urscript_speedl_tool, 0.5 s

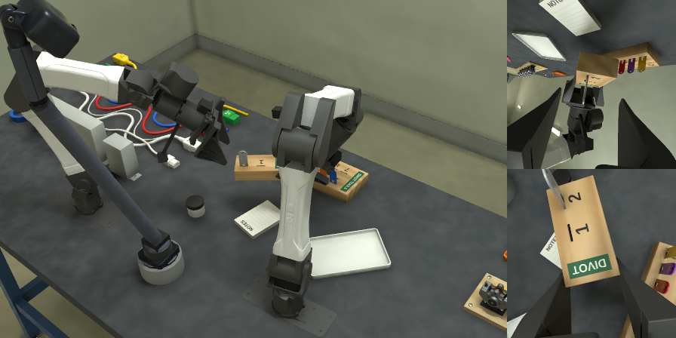R 2 942 1133, -57 82 8, 15 1 99, 61. L -131 891 1138, 80 60 -5, 6 0 100, 75. Camera 1063, -4 64 77, 100 7 0

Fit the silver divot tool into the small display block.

speedl(in_tool([0.008, -0.002, 0.006, 0.01, 0.00, -0.01]), a=5) # right
rq_move(83) # right
speedl(in_tool([-0.002, -0.008, 0.017, 0.02, -0.01, 0.00]), a=5) # left
rq_move(31) # left
